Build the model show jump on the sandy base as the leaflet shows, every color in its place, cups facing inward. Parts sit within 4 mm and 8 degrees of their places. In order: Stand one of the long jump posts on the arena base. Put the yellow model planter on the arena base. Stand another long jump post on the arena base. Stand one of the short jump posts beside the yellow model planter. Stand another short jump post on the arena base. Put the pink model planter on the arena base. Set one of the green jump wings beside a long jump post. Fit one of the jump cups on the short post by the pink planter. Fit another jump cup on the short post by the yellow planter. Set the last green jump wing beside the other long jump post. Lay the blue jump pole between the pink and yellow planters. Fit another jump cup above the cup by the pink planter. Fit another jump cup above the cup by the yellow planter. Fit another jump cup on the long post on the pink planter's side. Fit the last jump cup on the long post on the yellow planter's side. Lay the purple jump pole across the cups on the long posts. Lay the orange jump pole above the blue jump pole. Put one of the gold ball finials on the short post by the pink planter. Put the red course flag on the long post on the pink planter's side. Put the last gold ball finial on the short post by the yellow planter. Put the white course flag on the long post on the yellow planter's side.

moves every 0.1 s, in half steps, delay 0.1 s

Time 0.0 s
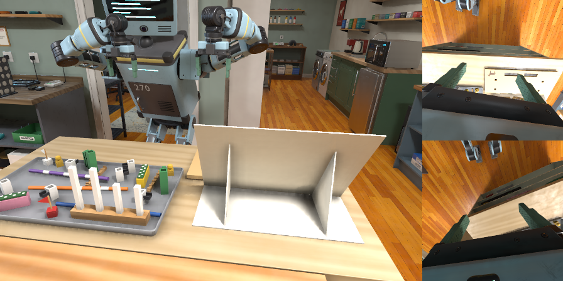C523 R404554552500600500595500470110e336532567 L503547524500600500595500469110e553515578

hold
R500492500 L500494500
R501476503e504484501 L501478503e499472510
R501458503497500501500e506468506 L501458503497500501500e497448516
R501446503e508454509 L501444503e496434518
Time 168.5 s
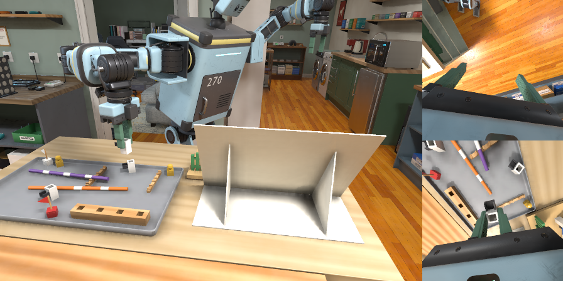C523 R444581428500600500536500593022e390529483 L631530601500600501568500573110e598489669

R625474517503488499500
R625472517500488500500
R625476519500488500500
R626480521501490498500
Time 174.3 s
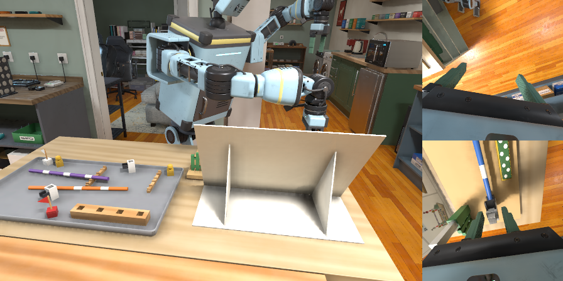C523 R585597462499600500512500599039e509542462 L631530601500600501568500573110e598489669

R480442495500504500500
R453446488500508500500
R422458482502514501500
R396468476502520501500e399488449
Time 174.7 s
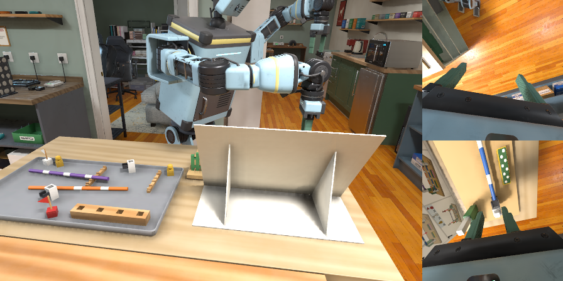C523 R578586460499600500517500599039e504537458 L631530601500600500568500573110e598489670

R382476473500524500500e386490451
R376480473500528500500e381494460
R374482472502530501500e379496470
R377480471502532501500
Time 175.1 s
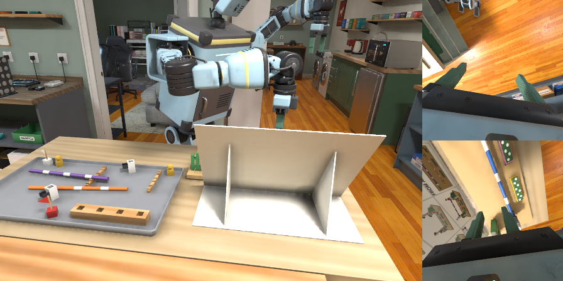C523 R553581454500600500535500594039e480535448 L631530601500600500568500573110e598489669

R378482474502534501500
R380482474501536503500
R381480472501538503500
R381482472502538501500
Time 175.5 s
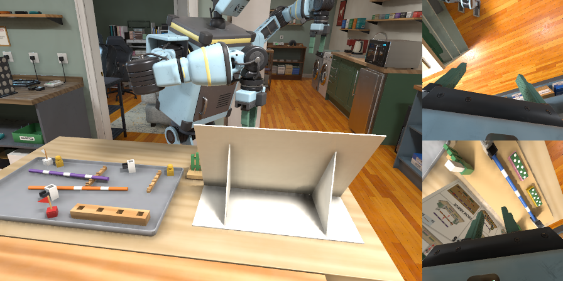C523 R528576448500600500557500582039e455534445 L631530601500600500568500573110e598489670

R381484472502538501500
R382488475501540503500
R382494473499540502500
R384504474500540500500
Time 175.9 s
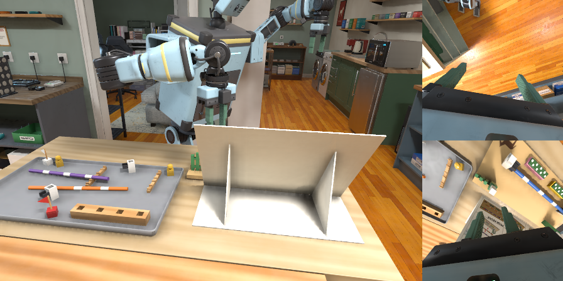C523 R505573443500600501576499565039e430533450 L631530601500600500568500573110e598489670

R384512475500540500500
R384520474501540503500
R384528474501540503500
R386532474500540500500
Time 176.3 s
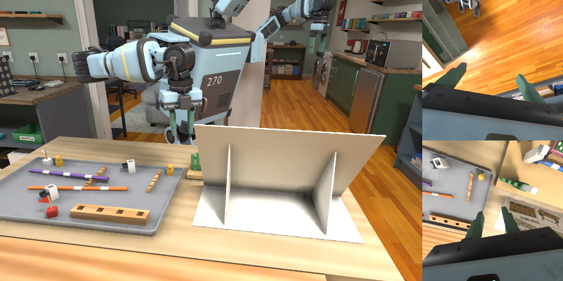C523 R477576436500600501593500536039e408531462 L631530601500600500568500573110e598489670

R386530474500538500500e433496566
R384530474499538502500e442496565
R386530474499538502500e452494560
R382534475499538502500
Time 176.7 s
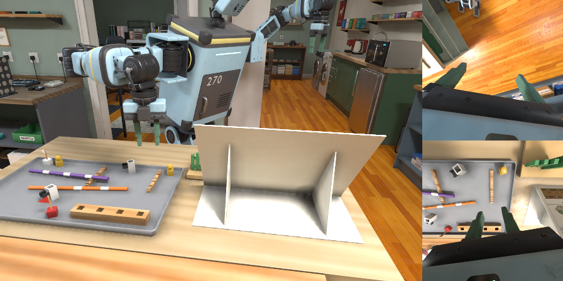C523 R453583430500600501600500507039e394529476 L631530601500600500568500573110e598489670

R384530474500536500500
R382530473500534500500
R382530475499532502500
R380532474499532502500e483504530
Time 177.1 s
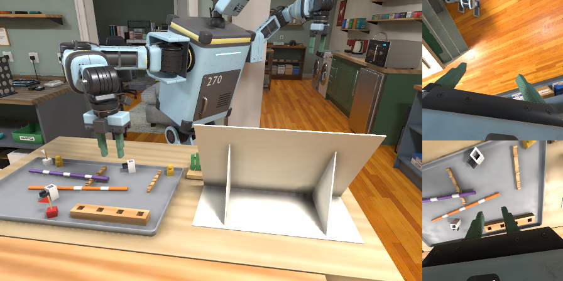C523 R428590424500600502598500481039e387527487 L631530601500600500568500573110e598489670

R382530475499530502500
R381530472497528501500
R380532474499524502500
R394532477500520500500
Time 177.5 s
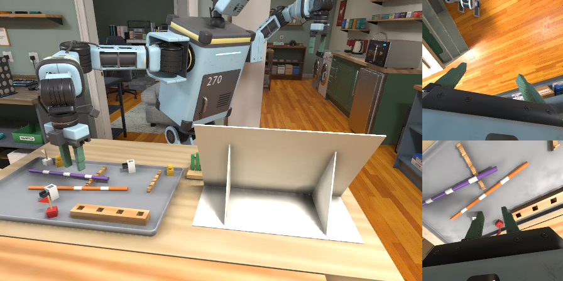C523 R402597418500600501592501460039e384527492 L631530601500600500568500573110e598489670

R414530479500516500500
R448534486499510502500
R477536494
R494526498
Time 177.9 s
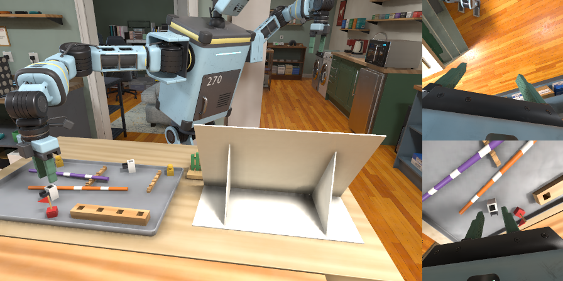C523 R386604415500600502587501451039e386529489 L631530601500600500568500573110e598489670

R501512498e501512498
Re499508502
R500502500
hold
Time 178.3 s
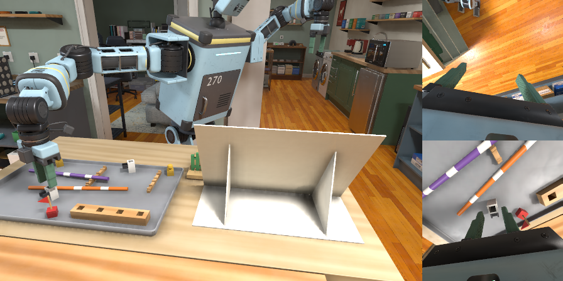C523 R386606414499600501587501451039e386530488 L631530601500600501568500573110e598489670

hold
hold
R503512503499502497500
R506524506
R504532506
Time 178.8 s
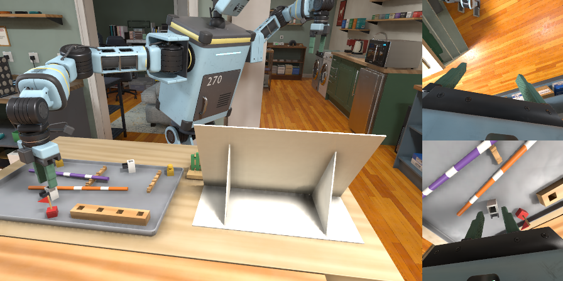C523 R386608415500600501587500451039e386530488 L631530601500600501568500573110e598489670

R502530501
R500522500
R500510500
hold
